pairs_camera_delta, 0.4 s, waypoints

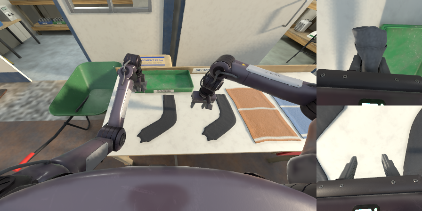R 236 5 636, 0 51 86, -100 -3 2, 55. L -122 -116 697, 0 47 89, 2 -89 47, 27. Base. Head 0 54. Camera 1420, 0 -58 -82

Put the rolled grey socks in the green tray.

R: position x=+0 y=+0 z=+0 | L: position x=+48 y=-81 z=+72 rotation rx=+10.9 ry=-0.5 rz=-1.4 grip=-2 | base forward=+0 left=+0 turn_left=+0.0
